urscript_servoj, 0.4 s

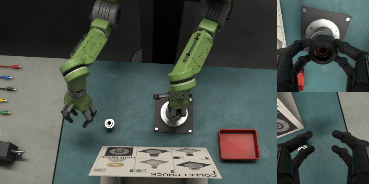R joints 5 -18 64 68 142 115 -124, 558 -238 1018, 35 -3 -94, -15 -99 -2, 39, tips 18 -28 147, 18 27 147, -18 27 147, -18 -27 147. L joints -15 -37 88 53 47 -129 77, 426 107 975, 0 0 -100, -96 -27 0, 40, tips 19 28 146, 18 -28 146, -18 -27 146, -18 27 146. Torso joints 820. Base. Camera 859 82 2175, -36 -10 -93, -19 98 -3
servoj([0.0853, -0.3068, 1.1257, 1.1885, 2.4710, 2.0149, -2.1664]) # right
rq_move(177) # right
set_thumb([0.018, -0.028, 0.147]) # right
set_index([0.018, 0.027, 0.147]) # right
set_middle([-0.018, 0.027, 0.147]) # right
set_ring([-0.018, -0.027, 0.147]) # right
servoj([-0.2571, -0.6542, 1.5313, 0.9240, 0.8154, -2.2595, 1.3500]) # left
rq_move(175) # left
set_thumb([0.019, 0.028, 0.146]) # left
set_index([0.018, -0.028, 0.146]) # left
set_middle([-0.018, -0.027, 0.146]) # left
set_ring([-0.018, 0.027, 0.146]) # left
set_torso([0.820])
set_base([0.000, 0.000, 0.0000])

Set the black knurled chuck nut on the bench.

servoj([0.0860, -0.3070, 1.1240, 1.1892, 2.4723, 2.0134, -2.1663]) # right
servoj([-0.2593, -0.7088, 1.6833, 0.7645, 0.7561, -2.1651, 2.1757]) # left
rq_move(205) # left
set_thumb([0.018, -0.001, 0.134]) # left
set_index([0.018, 0.013, 0.126]) # left
set_middle([-0.018, 0.014, 0.126]) # left
set_ring([-0.018, -0.014, 0.125]) # left
set_base([0.000, 0.000, -0.0001])
